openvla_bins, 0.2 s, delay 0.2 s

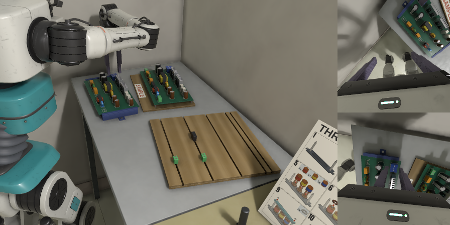R -247 -188 1348, -3 84 54, 91 -20 36, 39. L -448 -200 1151, -4 84 54, 97 15 -17, 128. Base. Camera 643, 3 -84 -54

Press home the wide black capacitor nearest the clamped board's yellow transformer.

118 133 111 128 133 131 77 128 128 128 128 128 128 255 128 128 128
